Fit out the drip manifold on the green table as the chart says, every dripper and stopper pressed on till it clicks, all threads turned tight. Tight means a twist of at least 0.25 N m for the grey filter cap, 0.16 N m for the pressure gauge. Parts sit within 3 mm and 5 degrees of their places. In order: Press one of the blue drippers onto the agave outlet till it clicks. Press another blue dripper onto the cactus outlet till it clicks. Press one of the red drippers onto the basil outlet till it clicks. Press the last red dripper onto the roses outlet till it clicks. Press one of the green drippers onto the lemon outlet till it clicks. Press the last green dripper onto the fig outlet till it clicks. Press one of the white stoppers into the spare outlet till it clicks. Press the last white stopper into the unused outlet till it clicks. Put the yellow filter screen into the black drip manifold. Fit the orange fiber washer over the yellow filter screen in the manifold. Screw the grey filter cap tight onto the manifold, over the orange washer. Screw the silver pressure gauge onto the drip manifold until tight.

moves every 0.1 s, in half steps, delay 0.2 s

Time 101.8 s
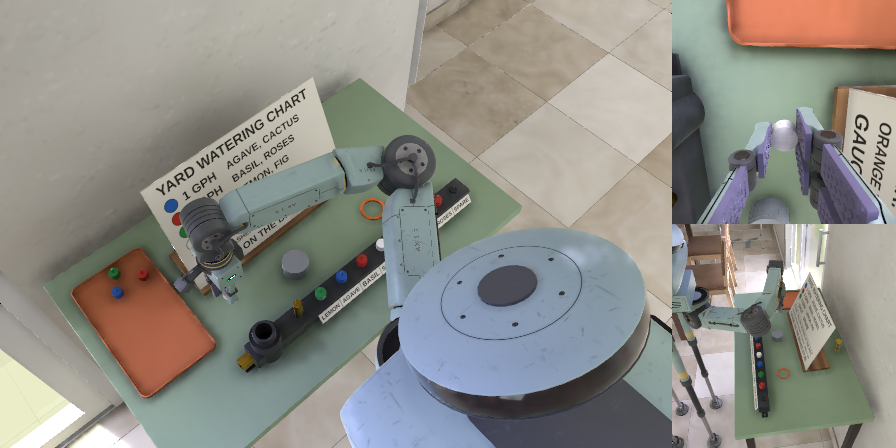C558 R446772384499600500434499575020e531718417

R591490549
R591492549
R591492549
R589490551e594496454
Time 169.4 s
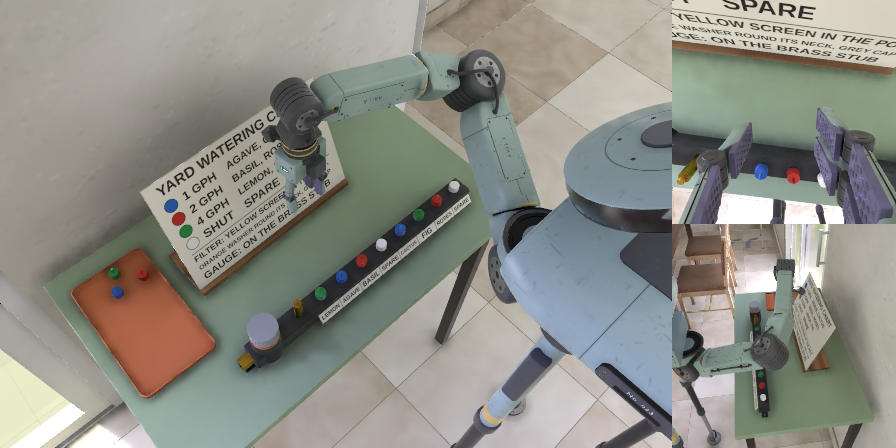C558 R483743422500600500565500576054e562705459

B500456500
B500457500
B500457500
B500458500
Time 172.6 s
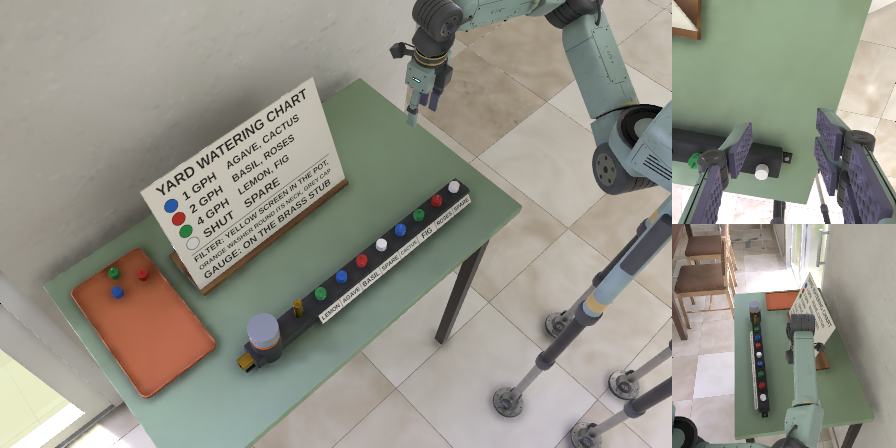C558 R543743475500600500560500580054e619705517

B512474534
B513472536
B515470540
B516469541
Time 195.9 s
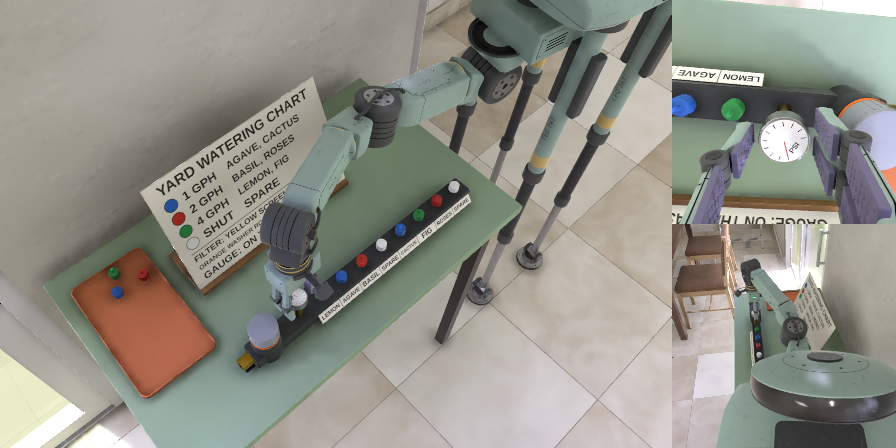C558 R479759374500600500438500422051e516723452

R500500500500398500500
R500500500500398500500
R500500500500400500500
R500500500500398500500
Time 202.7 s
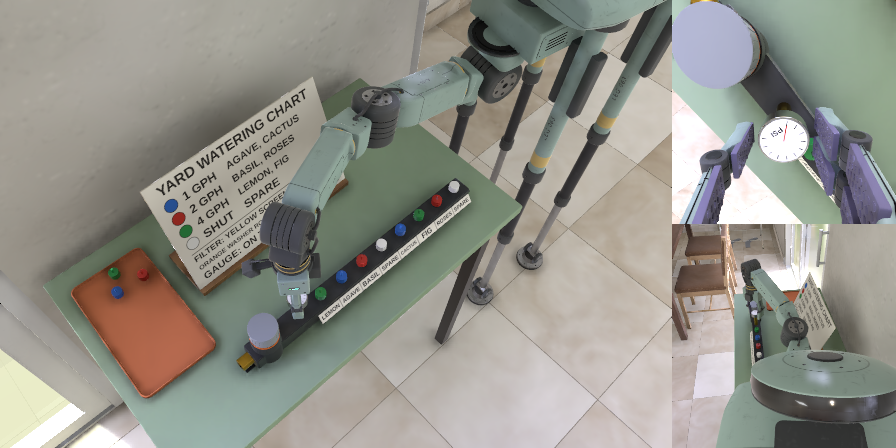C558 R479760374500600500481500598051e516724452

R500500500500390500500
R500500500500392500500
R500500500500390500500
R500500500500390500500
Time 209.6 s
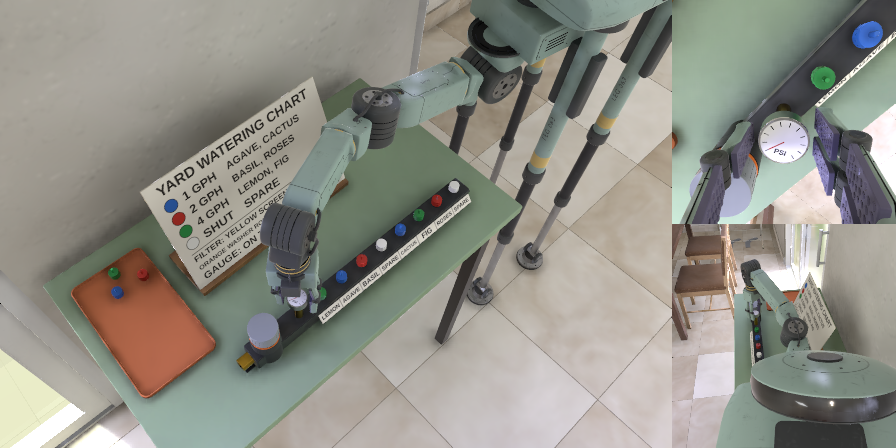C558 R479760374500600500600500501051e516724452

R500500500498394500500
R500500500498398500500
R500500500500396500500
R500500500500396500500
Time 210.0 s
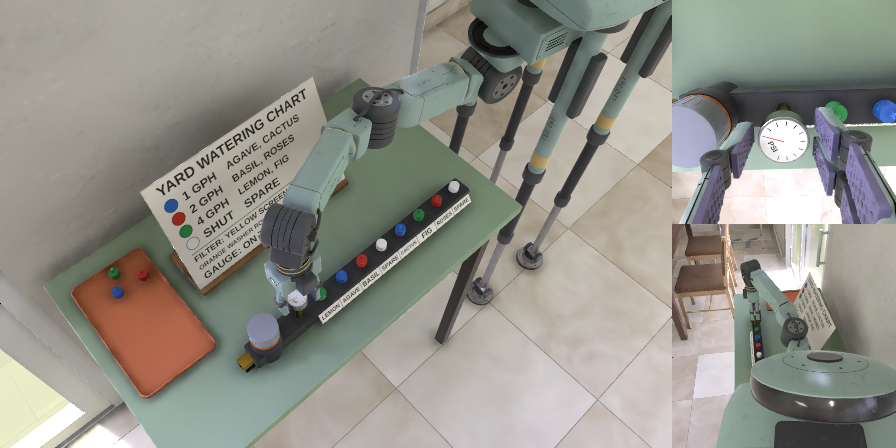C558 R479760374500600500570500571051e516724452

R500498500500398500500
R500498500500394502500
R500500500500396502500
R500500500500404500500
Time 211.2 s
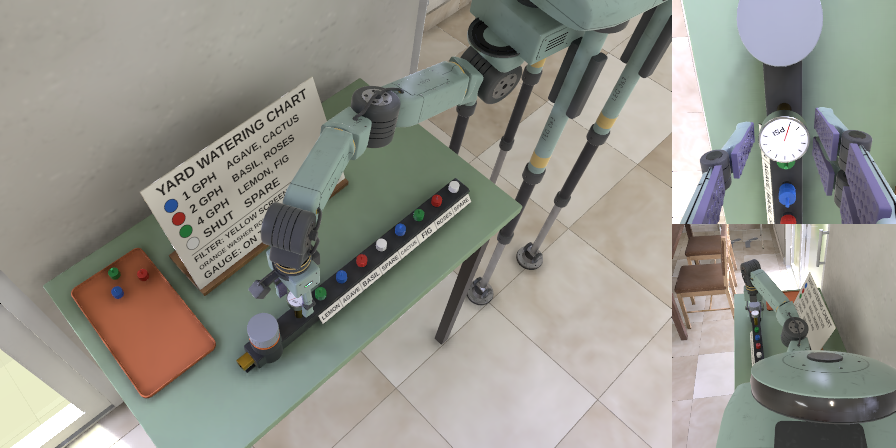C558 R479760374500600500437500578048e516724453

R500500500500500500461
hold
hold
hold
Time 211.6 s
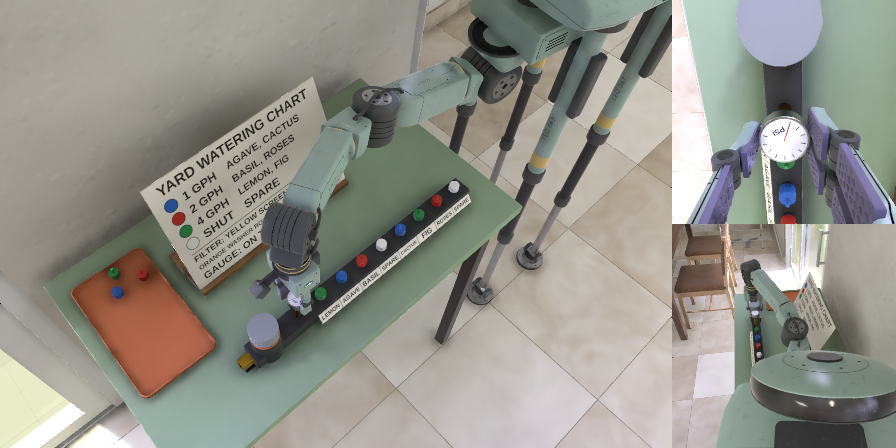C558 R479760374500600500437500578039e516724453

R500500500500506500500
R500502500500536500500
R500502500500568500500
R500502500500582500500
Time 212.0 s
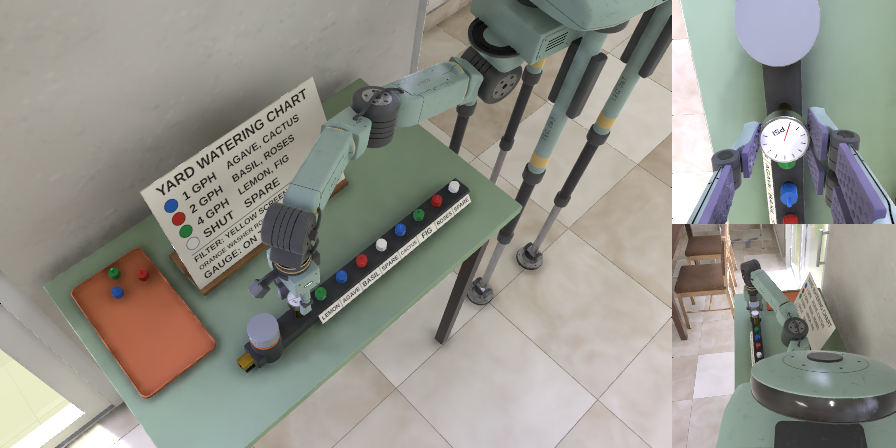C558 R479760374500600500441500581038e516724453

R500502500500586500500
R500502500500586500500
R500502500500586500500
R500502500500586500500
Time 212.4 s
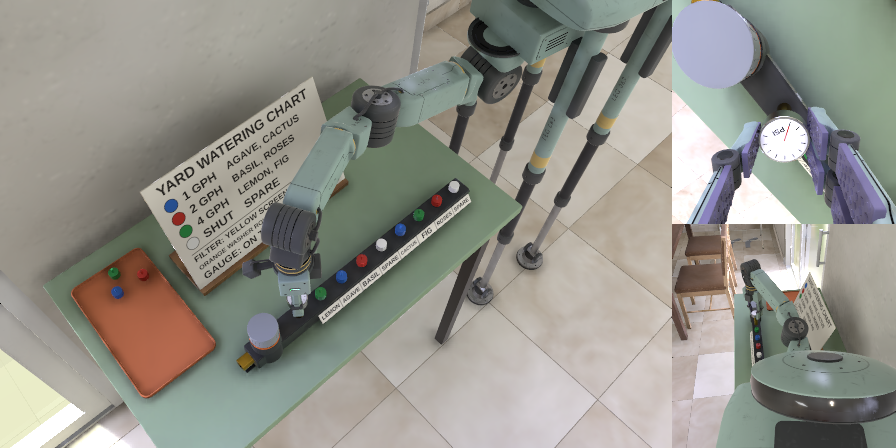C558 R479760374500600500499500600038e516723453

R500502500500582500500
R500502500500574500500
R500502500500558500500
R500502500500542500500
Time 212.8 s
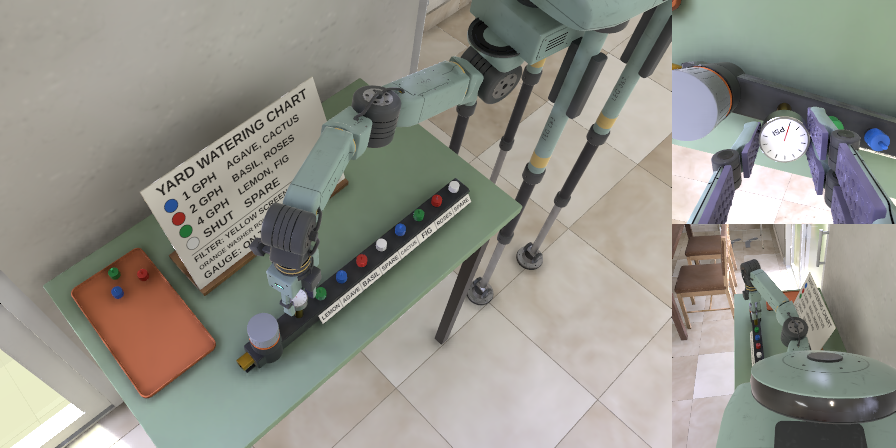C558 R479760374500600500559500581038e516723452

R500502500500530500500
R500502500500516500500
hold
hold
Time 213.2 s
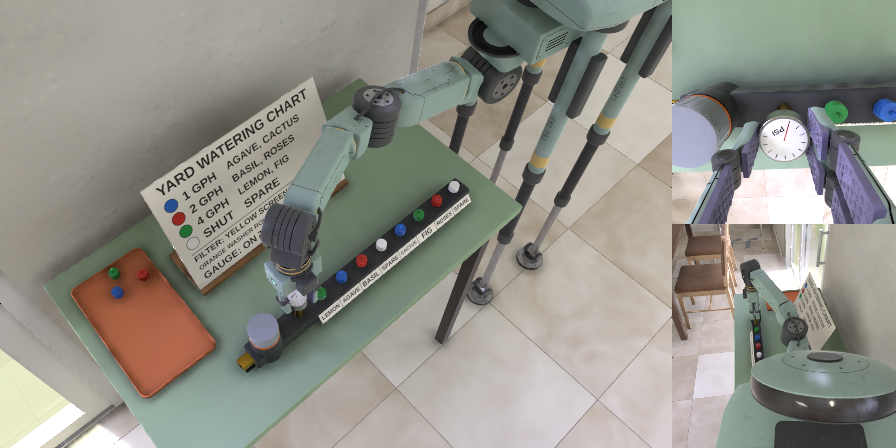C558 R479760374500600500578500562039e516723452

R500502500500504500516
hold
hold
hold
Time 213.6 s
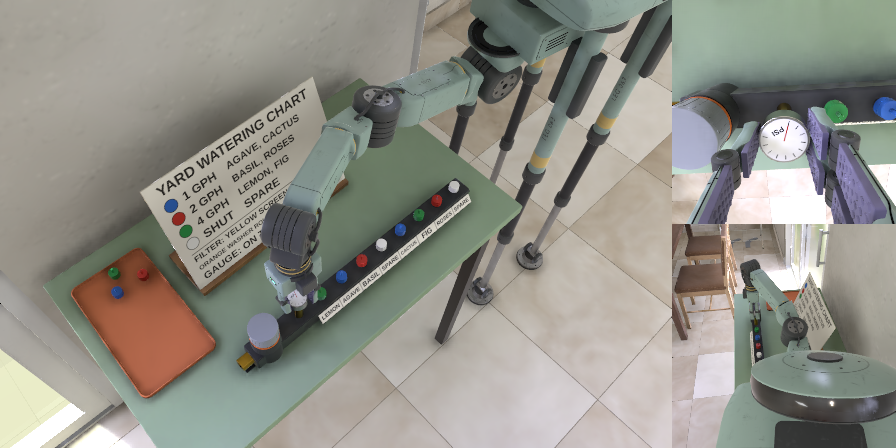C558 R479760374500600500579500561041e516723452

hold
hold
R500488500
R500470500
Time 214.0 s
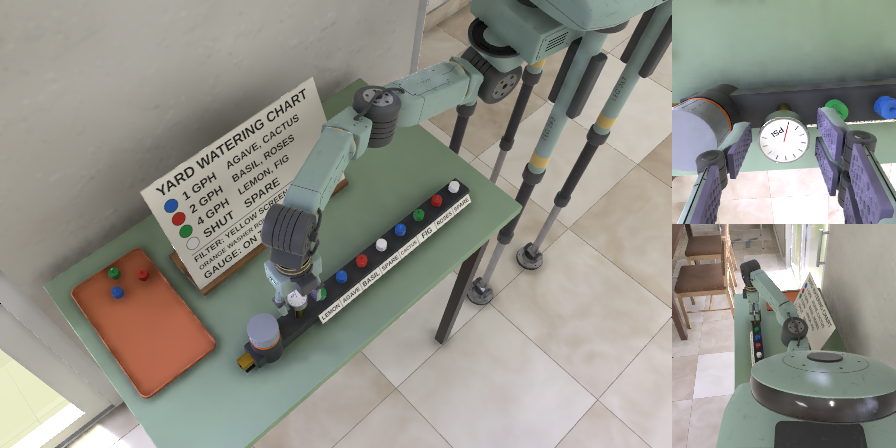C558 R479760374500600500580500560055e516723452

R505448505
R514432514
R526434528
R542450543e459486568
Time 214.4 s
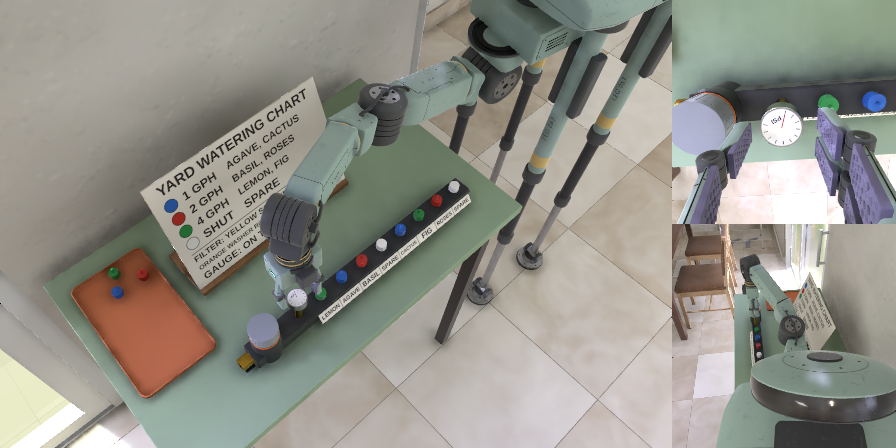C558 R480752374500600500580500560055e518720451

R549468550e452498575
R541478545e464496559
R529486531e482490540
R514494512e495492517
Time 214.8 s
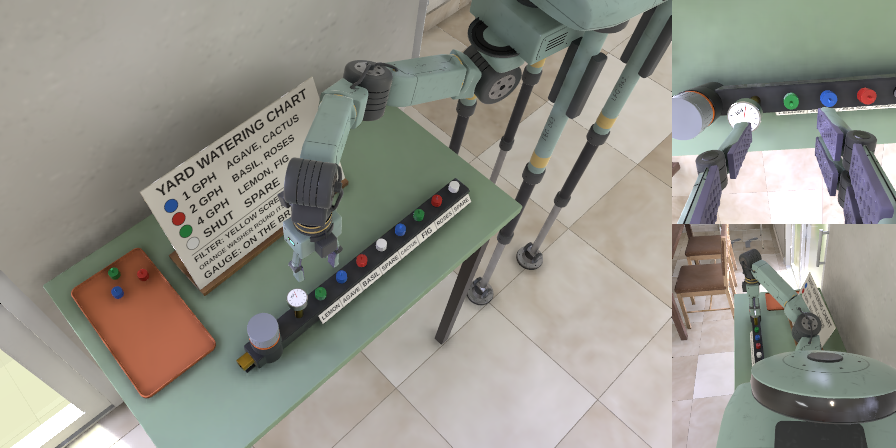C558 R489742384499600500580501560055e512716463

hold
R500502500500500498500
hold
hold
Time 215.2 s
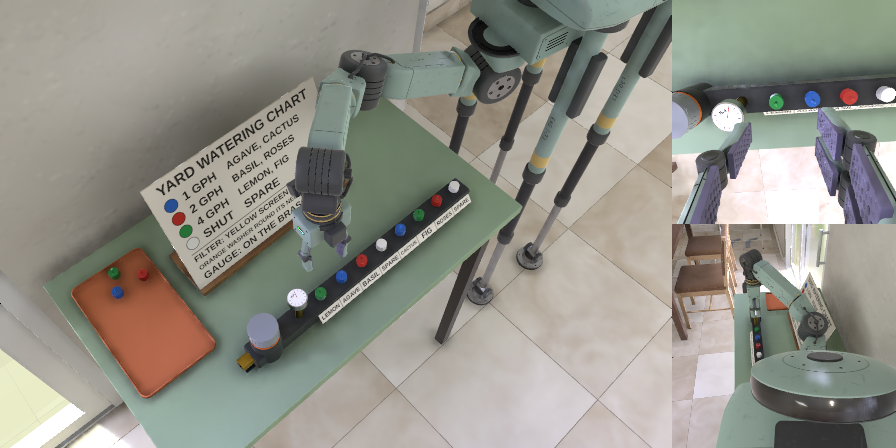C558 R491741386499600500580500560055e509714468

hold
hold
hold
hold
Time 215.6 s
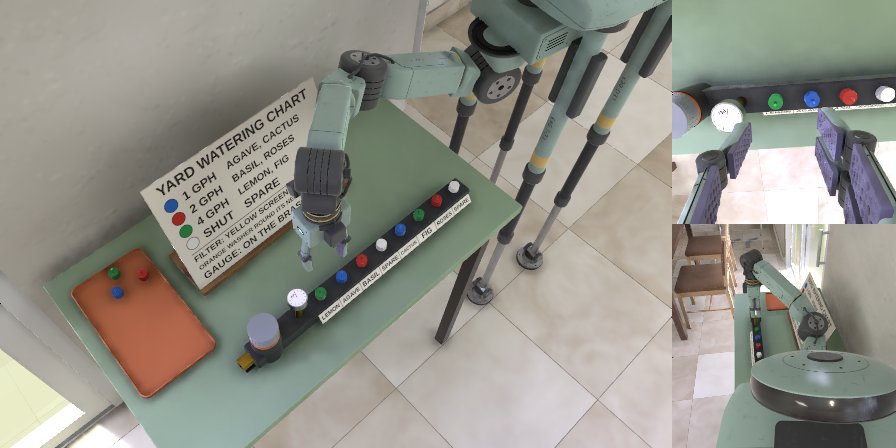C558 R491741386500600500580500560055e509714468

hold
hold
hold
hold
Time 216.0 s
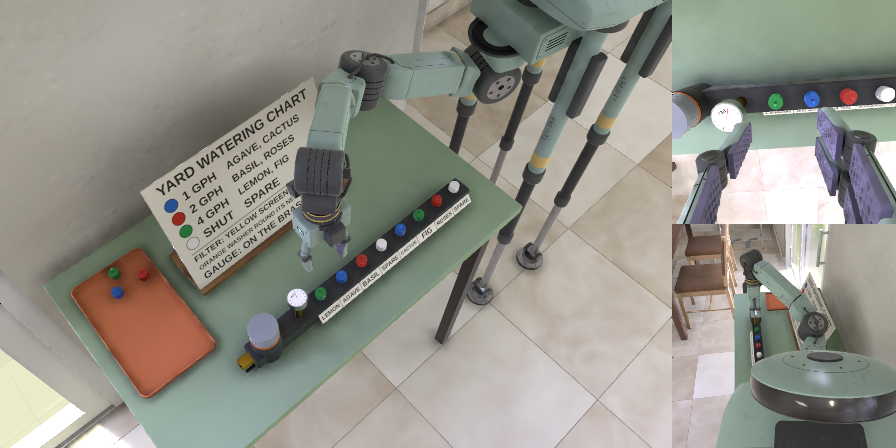C558 R491741386500600500580500560055e509714468

done
